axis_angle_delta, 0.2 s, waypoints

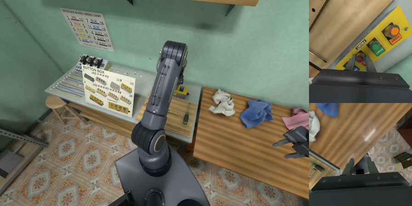R 523 -117 1037, 0 0 -100, -8 -100 0, 39. L 470 520 860, 0 0 -100, 17 99 0, 29. Base. Head 60 55. Camera 10 63 1531, 29 49 -82, 86 -50 0

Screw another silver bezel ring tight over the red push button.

right position: 0.0 0.0 0.0
left position: 0.0 0.0 0.0; rotation: 0.00 0.00 -1.00 30.0; gripper: 0.0
base: 0.0 0.0 0.0
